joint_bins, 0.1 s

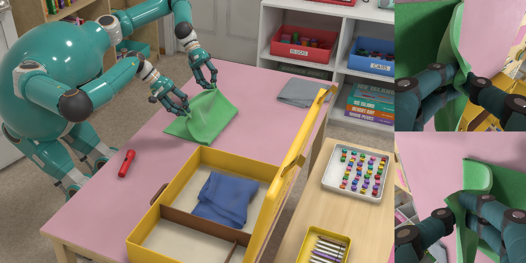R joints 124 57 -74 121 57 -81 -88, 571 -29 124, 67 16 -72, -73 1 -68, 0, tips 0 -5 146, 12 6 147, -12 7 147. L joints 115 89 -74 125 -112 50 68, 587 171 119, 63 -34 -69, 74 0 67, 0, tips 0 7 146, 12 -4 147, -12 -3 146. Torso joints 295. Base. Camera 1169 -1232 978, -34 74 -58, 91 41 -1

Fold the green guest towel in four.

129 127 124 134 126 127 135 0 128 128 128 128 128 128 128 128 128 125 130 127 133 123 127 133 0 128 128 128 128 128 128 128 128 128 128 128 128 128
